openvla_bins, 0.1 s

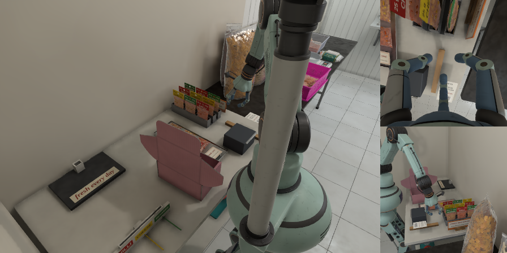R 224 -129 1278, -28 70 66, 82 -18 55, 52, tips 0 -34 147, 29 17 147, -29 17 147. Base. Camera 837, 1 -78 -62

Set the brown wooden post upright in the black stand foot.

128 132 129 125 123 116 93 128 128 128 128 128 128 128 128 128 128 128 128
